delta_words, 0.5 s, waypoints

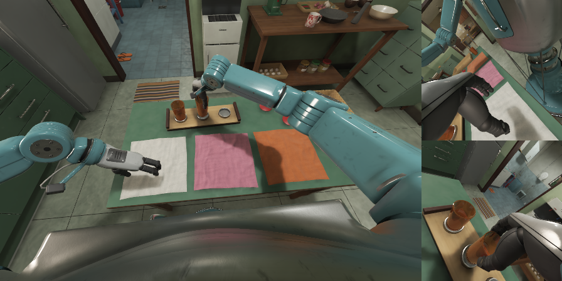R -43 449 467, 0 100 0, -47 0 88, 51, tips 15 13 124, 21 78 125, 4 79 125. L -222 443 141, 0 100 1, -100 0 -10, 75, tips 15 -1 124, 21 -91 125, 4 -92 125. Base. Camera 1346, 0 86 51, 100 0 0

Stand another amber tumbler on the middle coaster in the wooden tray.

R down 12 near 1 cw 1 close 14t500511499i499494499m500495499 L tipaway 0 open 1t500500500i500501500m500500500 B500499500
